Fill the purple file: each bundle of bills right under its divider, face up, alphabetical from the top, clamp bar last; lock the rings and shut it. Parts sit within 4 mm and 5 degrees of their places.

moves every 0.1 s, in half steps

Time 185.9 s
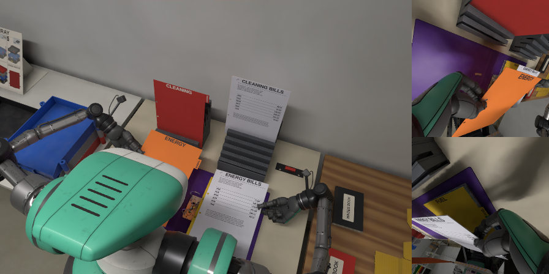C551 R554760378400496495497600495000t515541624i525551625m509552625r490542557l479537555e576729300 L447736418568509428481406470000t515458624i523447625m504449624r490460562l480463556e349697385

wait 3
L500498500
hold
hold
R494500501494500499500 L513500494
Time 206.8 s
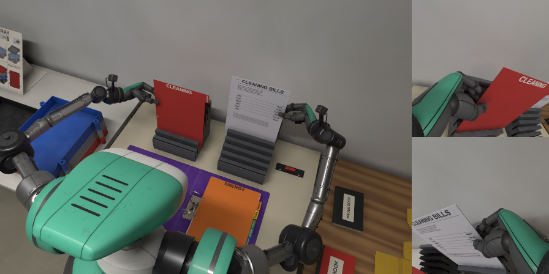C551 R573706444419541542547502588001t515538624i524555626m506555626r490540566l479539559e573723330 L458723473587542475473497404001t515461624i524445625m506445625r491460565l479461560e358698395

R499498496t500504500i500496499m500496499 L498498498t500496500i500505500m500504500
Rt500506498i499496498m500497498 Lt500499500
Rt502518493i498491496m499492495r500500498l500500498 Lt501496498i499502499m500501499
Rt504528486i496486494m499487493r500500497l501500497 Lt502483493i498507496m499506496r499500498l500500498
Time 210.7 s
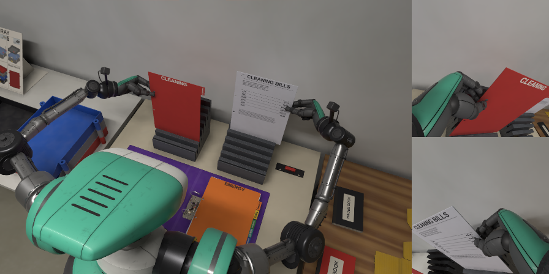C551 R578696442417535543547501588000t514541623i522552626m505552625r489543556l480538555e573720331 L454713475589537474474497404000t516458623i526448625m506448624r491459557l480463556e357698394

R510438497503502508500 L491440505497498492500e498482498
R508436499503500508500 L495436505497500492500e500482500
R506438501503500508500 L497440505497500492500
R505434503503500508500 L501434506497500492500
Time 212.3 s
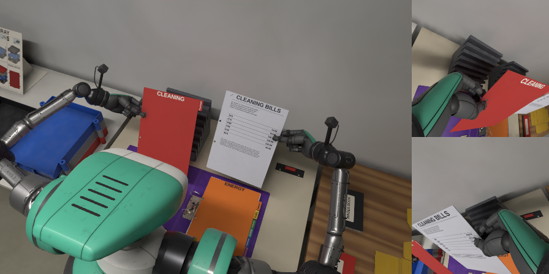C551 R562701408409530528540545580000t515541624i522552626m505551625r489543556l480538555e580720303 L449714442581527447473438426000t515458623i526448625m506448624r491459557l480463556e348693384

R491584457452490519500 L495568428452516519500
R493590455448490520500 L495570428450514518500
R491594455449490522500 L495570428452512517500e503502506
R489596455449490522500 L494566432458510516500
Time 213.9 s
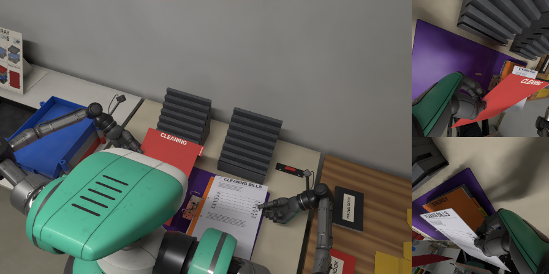C551 R555760377400498496498600495000t515541624i522552626m505551625r489543556l480538555e576728299 L447735418568510428482406470000t515458623i525449625m506448624r491459557l480463556e349696385

hold
R487504506503502495500 L513498494
R475508510505504491500 L531500489
R473514510507504491500 L552500480498500500500
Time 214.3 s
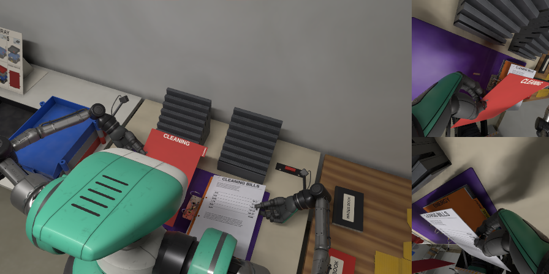C551 R552761379400502497502600497000t515541624i522552626m505551625r489543556l480538555e576728298 L451735417568510428482406470000t515458623i525449625m506448624r491459557l480463556e350696386

R481518509505504495500 L565500474
R489520506504502497500 L576500468498498500500
R494518501500502498500 L584500467498498500500e534494537
R498512500497500496500 L586500467496498501500
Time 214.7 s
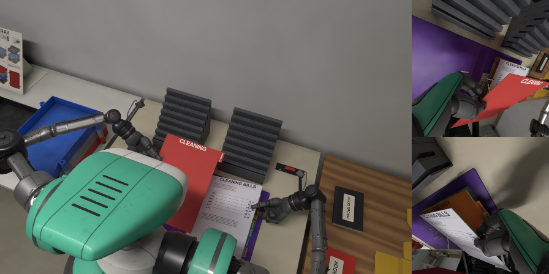C551 R550765379400505499505600498000t515541624i522552626m505551625r489543556l480538555e576729297 L467736411569509428483406472000t515458623i525449625m506448624r491459557l480463556e355696393

R498508500497500494500 L586500467
L586500467498498500500
L586498465498498500500
L586500465496498501500
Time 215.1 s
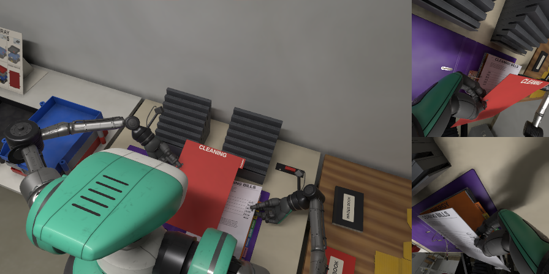C551 R549766380400507499507600498000t515541624i522552626m505551625r489543556l480538555e576729297 L484736404569508428483405474000t515458623i525449625m506448624r491459557l480463556e365695402

L584500467e560492537
L576500470498498500500e562488533
L565498476
L548500481498498500500
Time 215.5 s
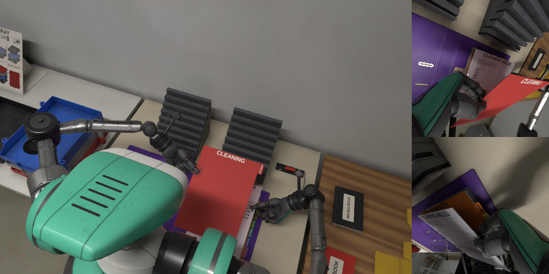C551 R549766380400507499507600498000t515541624i522552626m505551625r489543556l480538555e576729297 L499736398570507429484405475000t515458623i525449625m506448624r491459557l480463556e378694409

L532500487
L517500493
hold
hold
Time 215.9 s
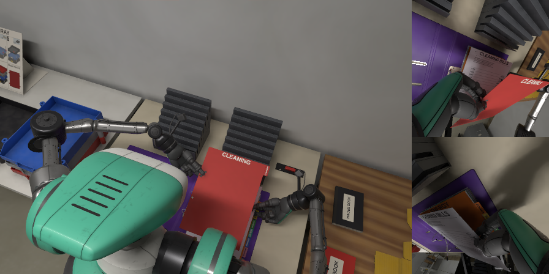C551 R549766380400507499507600498000t515541624i522552626m505551625r489543556l480538555e576729297 L503736397570507429484404475000t515458623i525449625m506448624r491459557l480463556e382694410

hold
R500500498499502494500t502516494i499492497m500493497l500500501
R500500498500504488500t500501500i500499500m500499500l500500501
R500500498499506480500t500499500i500501500m500501500l501500500
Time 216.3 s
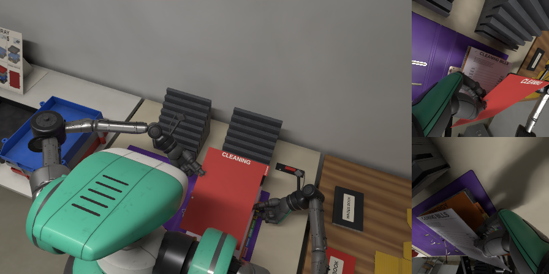C551 R549766380401512501512599497000t515539624i522552626m505552625r489544556l479538555e576728296 L503736397570507429484404475000t515458623i525449625m506448624r491459557l480463556e382694410

R498502498498508472500t500499500i499502500m500502500l501500500
R499504496498510462500t500499499i500502499m500502499
R499506494499510456500t500498500i500503500m500503500
R499504494499512454500t500492500i500510500m500510500r500498504l500500501
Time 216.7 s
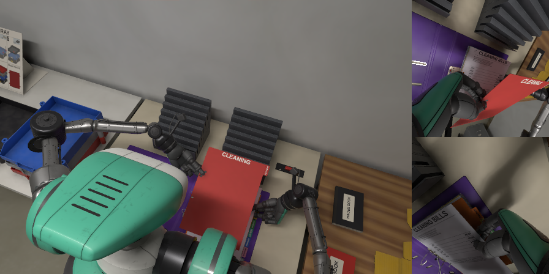C551 R550768379408539507538592495004t515537624i522556626m505555625r489543556l479538555e579721291 L503736397570507429484404475000t515458623i525449625m506448624r491459557l480463556e382694410

R499500494497512454500t500490500i501512500m501512500r500499504
R501498494498512458500m501512500r500499504l500500502
R501502496499510464500m501506500r501497504
R507504495499506478500i501501500m501501500r501497504
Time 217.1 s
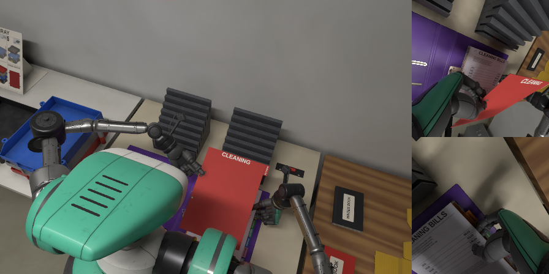C551 R550770378423562513562578489025t515528624i523567626m506568625r490540561l479538557e580715289 L503736397570507429484404475000t515458623i525449625m506448624r491459557l480463556e382694410

R511502494r500498504l500501501
R517502491500500498500
R517502491l500501501
R523494490r500501502l500500501
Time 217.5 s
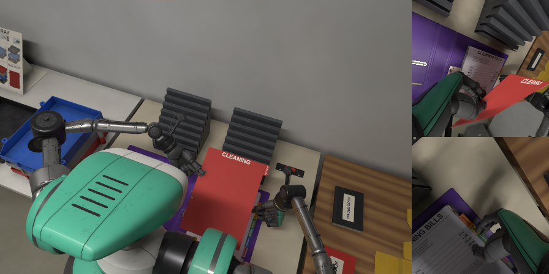C551 R554770377424564513563577489024t515528624i524567625m506567625r490539564l478539558e581713288 L503736397570507429484404475000t515458623i525449625m506448624r491459557l480463556e382694410

R526482488502498502500l500500501
R526468488505496507500
R521458491510492513500l501501501
R516446496517486518500
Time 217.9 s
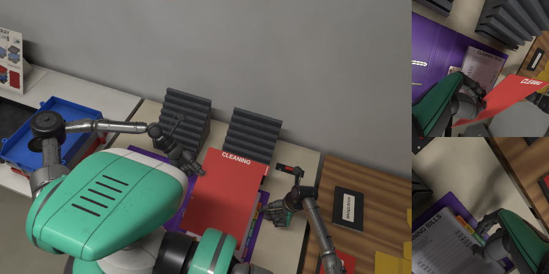C551 R558763375420559513559581495024t515528624i524567625m506567625r490540566l479539559e582705284 L503736397570507429484404475000t515458623i525449625m506448624r491459557l480463556e382694410

R514432498524480523500
R514418498529476530500
R514410498531474534500
R514414500531476532500
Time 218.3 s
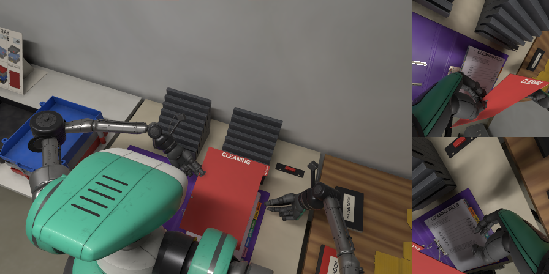C551 R561746374408539509540589521024t515528624i524567625m506567625r490540566l479539560e581690281 L503736397570507429484404475000t515458623i525449625m506448624r491459557l480463556e382694410

R508428501527478528500
R487446506519484521500
R464462514512488514500
R444478521
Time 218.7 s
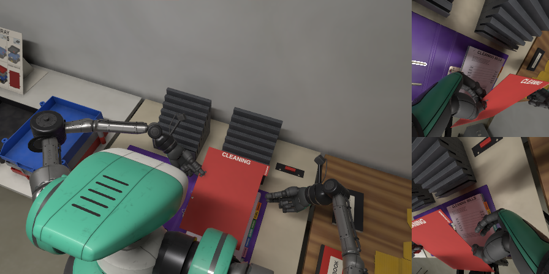C551 R557735376404526503525590536024t515528624i524567625m506567625r490540566l479539560e581690281 L503736397570507429484404475000t515458623i525449625m506448624r491459557l480463556e382694410

R437490524
R444496521
R458498516
R477498510
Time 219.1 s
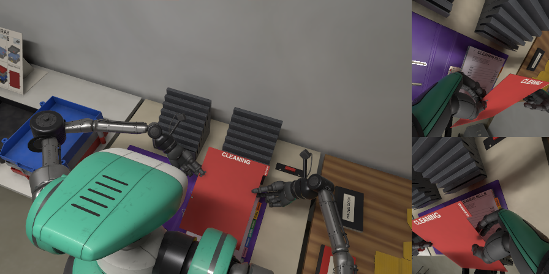C551 R547734380403526503525590536024t515528624i524567625m506567625r490540566l479539560e582698283 L503736397570507429484404475000t515458623i525449625m506448624r491459557l480463556e382694410

hold
hold
hold
Rt500504500i500495500m500496500
hold
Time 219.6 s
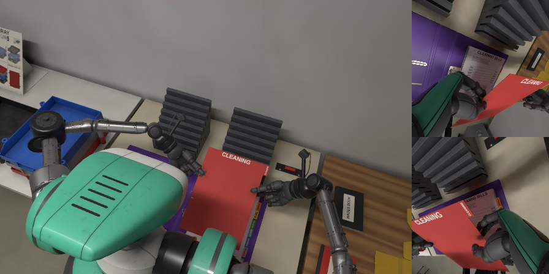C551 R546734380403526503525590535021t515529624i524564626m506565625r490540566l479539560e582699283 L503736397570507429484404475000t515458623i525449625m506448624r491459557l480463556e382694410

Ri500494500m500496501
Rt500503501i500494500m500496501
Ri500494500m500495500
Rt500504500i500494499m500494499
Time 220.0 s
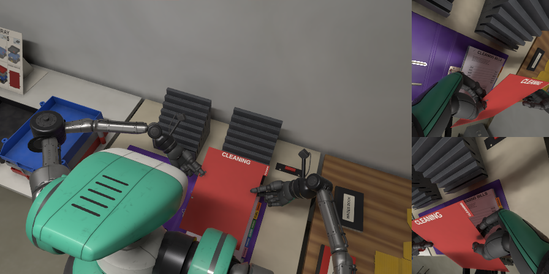C551 R546734380403526503525590535011t515533625i524557626m506559626r490540566l479539560e582699283 L503736397570507429484404475000t515458623i525449625m506448624r491459557l480463556e382694410

Rt500506500i500494500m500494500
Rt500506500i500495500m500495500
Rt500505500i500496500m500495500
Rt500506500m500495500
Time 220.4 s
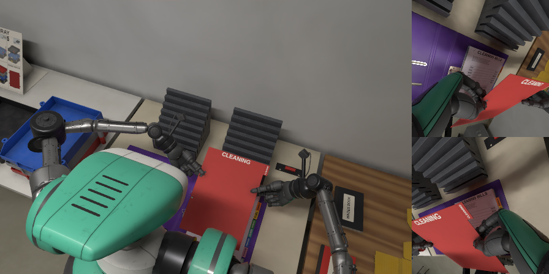C551 R546734380403526503525590535000t515538625i524552626m506553626r490540566l479539560e582699283 L503736397570507429484404475000t515459623i525449625m506448624r491459557l480463556e382694410

Rt501507497i499496498m500497498
Rt502518492i497490496m499493495r500500497l500500498
Rt504529485i496485493m499488492
Rt504530485i495484493m499487492r500500497l501500497
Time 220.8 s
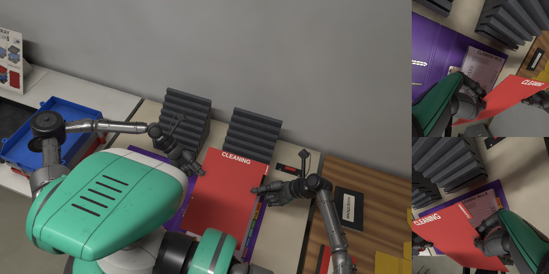C551 R546734380403526503525590535000t516541624i526551625m508552624r490540564l479539558e582699283 L503736397570507429484404475000t515459623i525449625m506447624r491459557l480463556e382694410

Rm498487492r500500497
Rt503530485l502498498
Ri492486493m502487493
Rm502487492
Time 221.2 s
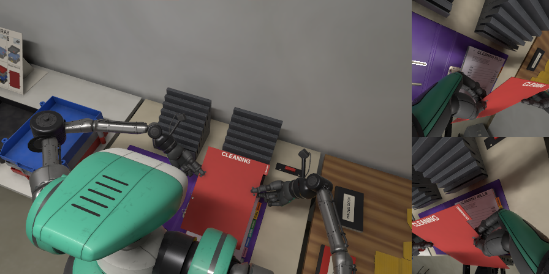C551 R546734380403526503525590535000t515541624i524551625m505552624r490540561l480538556e582699283 L503736397570507429484404475000t515459623i525449625m506447624r491459557l480463556e382694410

hold
Rm499487492
hold
hold
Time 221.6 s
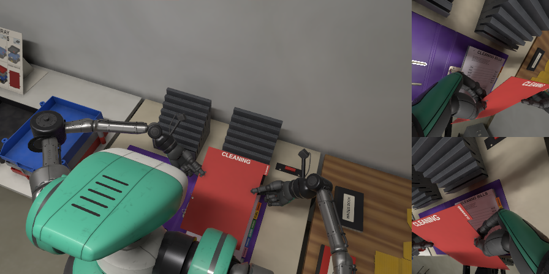C551 R546734380403526503525590535000t515541624i520551625m509551624r490540561l480537556e582699283 L503736397570507429484404475000t515459623i525449625m506447624r491459557l480463556e382694410

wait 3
R500502498 L498502500t502485494i498506497m500506497l499500500
R500504498 L498506500t499500500i500501500m500501500l500500501
R500506500 L498508500t500501500i500499500m500499500l501500500
R502506500 L496506501t500501500i500498500m500498500l501500500
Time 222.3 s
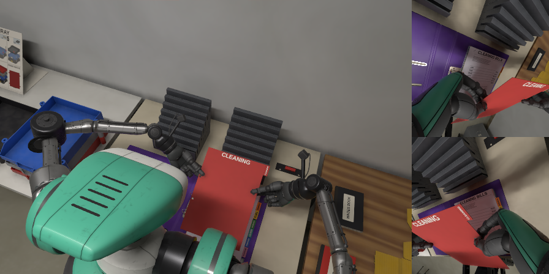C551 R546735380403526503525590536000t515541624i520551625m509551624r490540561l480537556e582699283 L502737397570507429484404475000t515461624i526448625m506446624r491459557l480463556e382694410

R500508500 L485506508t500501500i500498500m500498500
R502508498500500502500 L468504515i500498500m500498500
R504508497497500505500 L451502524
R512510496491500509500 L437498528
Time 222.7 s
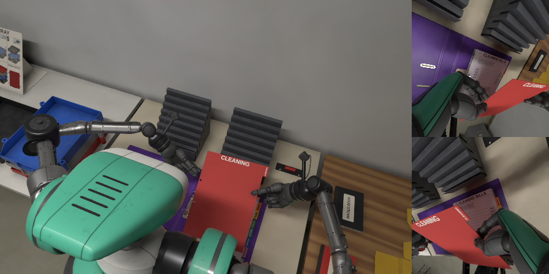C551 R547737379403524503523591534000t515541624i520551625m508551624r490540561l480537556e582699283 L495738401570507429484404475002t515462624i526446625m506443624r491459557l480463556e377695408

R519516495484498517500 L431492529t500501500i500498500m500501500r500500501l500500501
R525524492477498522500 L427486527t500502500i499497500m500499500r500500503l500499502e447494468
R527530490473498524500 L420480530r500501503e439490461
R526536488473498524500 L410476534i498498500r499499505l500499502e441492456
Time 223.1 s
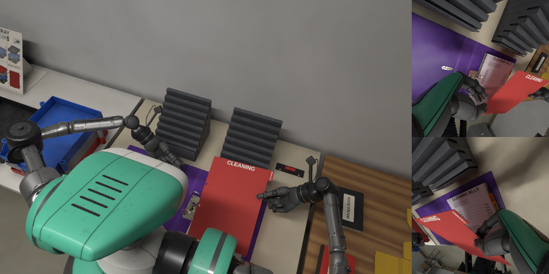C551 R552742378400509499509598519000t514540624i520551625m508551624r490540561l480537556e581710288 L480735407570507429484404475005t515463624i525443625m506443624r491460560l479462558e365695401

R521546489473498524500 L408478532m500499501r499501505l500499502
R513554492473498520500 L417478529l500499501
R506564497474498514500 L439484521r500501503l500499501
R500564502479498507500 L462488514t500501500r500500502
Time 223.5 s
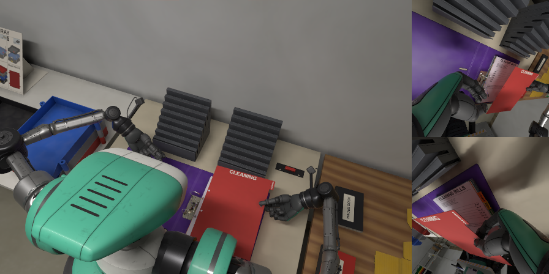C551 R555753377400496497496600501000t514540624i520551625m508551624r490540561l480537556e579721295 L464731412570507429484404475006t515464624i524442625m506442625r490460565l479461559e356695393

R496554503484500504500 L481494507i500500501
R496536503490500501500
R498518500
hold
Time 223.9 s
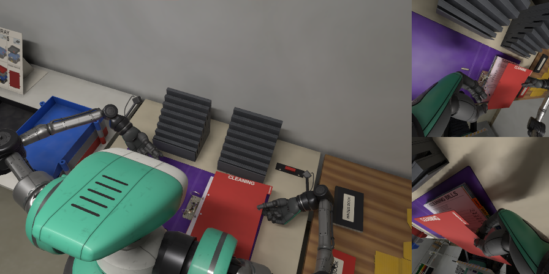C551 R554760377400495497495600495000t514540624i520550625m508551624r490540561l480537556e578725298 L463731413570507429484404475007t514464624i524442626m506442625r490460566l479461560e354695392

hold
hold
R492502503497502494500
R485504506495502491500 L500500500
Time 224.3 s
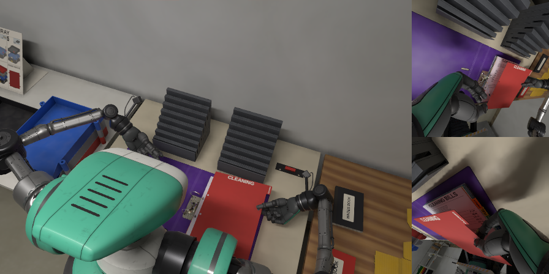C551 R553760378400497498497600494000t514540624i520550625m508551624r490540561l480537556e578725298 L463731413570507429484404475007t514464624i524442626m506442625r490460566l479461560e355695392

R479504509492502487500
R477506511492502487500
R481512509495502491500
R489518506497500494500
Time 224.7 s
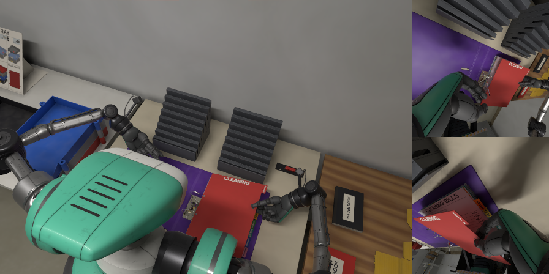C551 R549762379400505499505599489000t514540624i520550625m508551624r490540561l480537556e578725299 L463731413570507429484404475007t514465624i524442626m506442625r490460566l479461560e355695392

R494518501497500496500
R498514500
R498510500497500496500
R498504500499500494500
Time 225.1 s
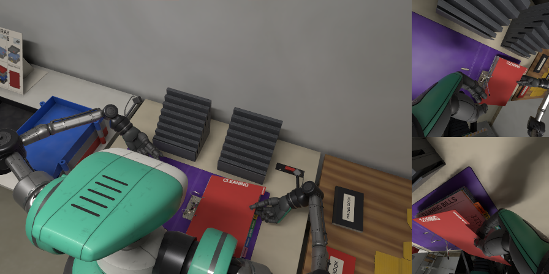C551 R549765380400507498508599488000t515540624i520551625m508551624r490540561l480537556e577726300 L463731413570507429484404475007t514464624i524442626m506442625r490460566l479461560e355695392

hold
R500500498500500498500
R500500500
hold
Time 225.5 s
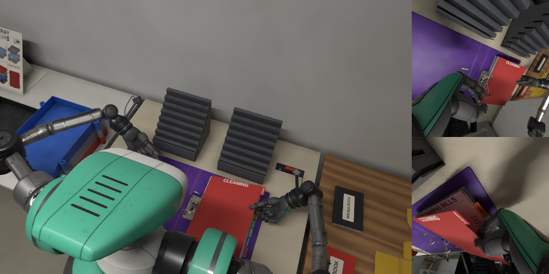C551 R548766380400509498509599488000t514540624i520550625m508551624r490540561l480537556e578725299 L463731413570507429484404475007t514464624i524442626m506442625r490460566l479461560e355695392

R500498500t503523490i499488495m497491495l500499500
R500498500499502496500t501508497i500496498m499497498l500499500
R500496498500504488500t500499500i500501500m501500500l500501500
R500500498503504479500t500499500m501501500l500501500
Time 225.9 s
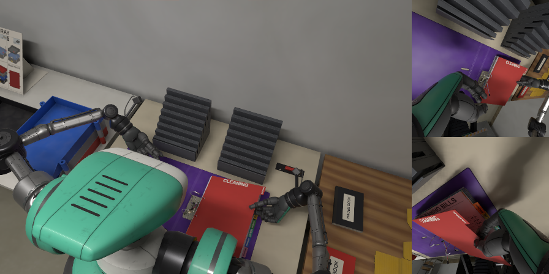C551 R548765380401514500514598488000t514538624i520551625m508552624r490540561l480537555e578724299 L463731413570507429484404475007t514464624i524442626m506442625r490460566l479461560e355695392

R499502496504506471500t500499500i500502500m501502500e513468478
R501508496505508463500t500499500i499503500m500502500l501500500
R505510493506508457500t500495500i500508501m500506500r500500501l501500501
R507510493505510455500t501490500i501511500m500510501r500500502l500500501
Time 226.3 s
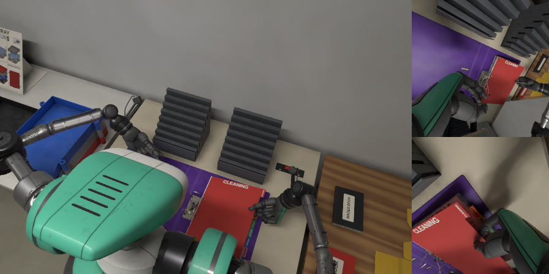C551 R549768379408540506539591490006t514535624i520556625m508557624r490540562l480537556e580718293 L463731413570507429484404475007t514465624i524442626m506442625r490460566l479461560e355695392

R507508491505510455500t501492500i502511501m500509501
R507506491504510459500i502507500r500500502l500500501
R507506493505508465500m499502500r500500502
R511506492503504477500t500499500i501501500r500500502l500501501
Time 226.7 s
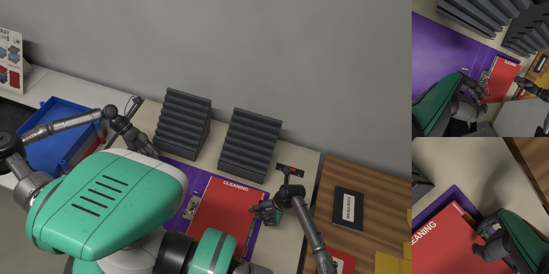C551 R551771378423563513562578489021t515529624i522565626m508565625r490540564l479537557e582711289 L463731413570507429484404475007t514465624i524442626m506442625r490460566l479461560e355695392

R513506494i501501500m498501500r500500502
R515506494i501500500l500501501
R517504493
R523494490l500500501
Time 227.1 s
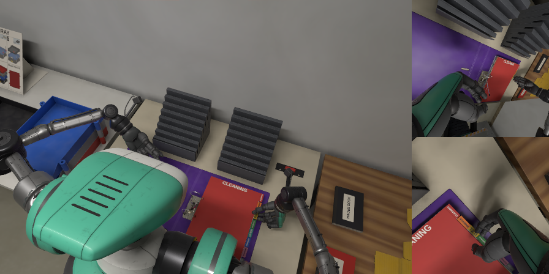C551 R555772376424564513563577489022t515528624i524565626m506566625r490540566l479538558e582709288 L463731413570507429484404475007t514465624i524442626m506442625r490460566l479461560e355695392

R529484492500498500500
R534478499503492495500l500501501
R536478509506484489500
R538476523509474482500
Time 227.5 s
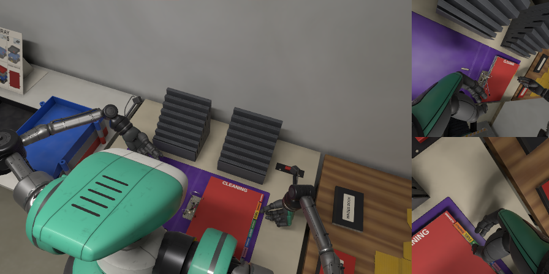C551 R562768377427567510567574496022t515528624i524565626m506566625r490540566l479539559e582706287 L463731413570507429484404475007t514465624i524442626m506442625r490460566l479461560e355695392

R542474536511466478500
R548468549516456473500
R555466554518450469500
R557464556519448465500
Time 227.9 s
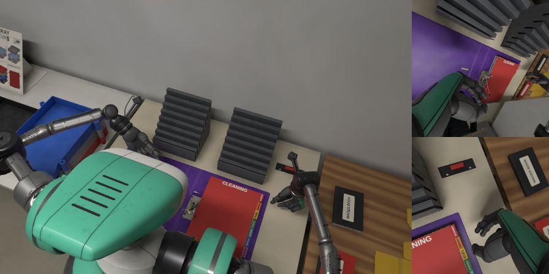C551 R573762386440580497577558527022t515528624i524565626m506566625r490540566l479539559e582712293 L463731413570507429484404475007t514465624i524442626m506442625r490460566l479461560e355695392

R555466554519448465500
R551472557519450467500
R548482562518452469500
R543494572518454471500e495514545
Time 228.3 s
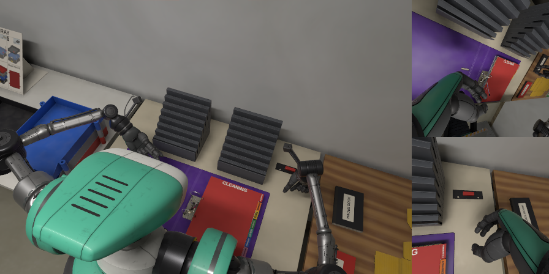C551 R584758398462592491572536559022t515528624i524565626m506566625r490540566l479539559e581716301 L463731413570507429484404475007t514464624i524442626m506442625r490460566l479461560e355695392

R539506581518454471500
R536516592518456471500
R531528598516456471500
R529530599516458471500
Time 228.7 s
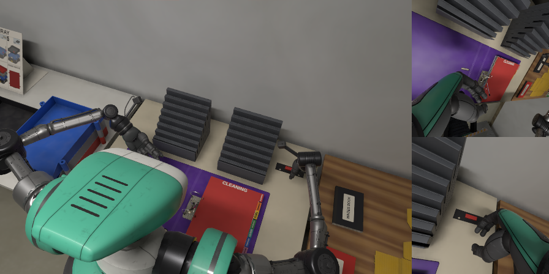C551 R591761417483598493554515583022t515528624i524565626m506566625r490540566l479539559e579720314 L463731413570507429484404475007t514465624i524442626m506442625r490460566l479461560e355695392

R526530593516460473500
R521530574515468478500
R514532554512476484500
R509534533507486491500
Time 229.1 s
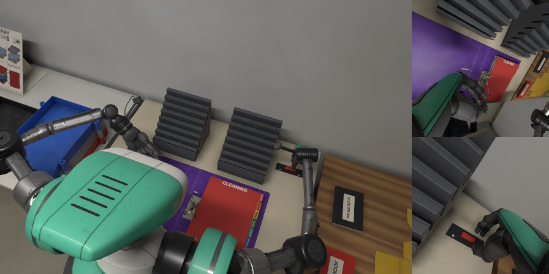C551 R596767431498600499537502593022t515528624i524565626m506566625r490540566l479539559e574724324 L463731413570507429484404475007t514465624i524442626m506442625r490460566l479461560e355695392

R505532518505494495500
R503522504
hold
hold
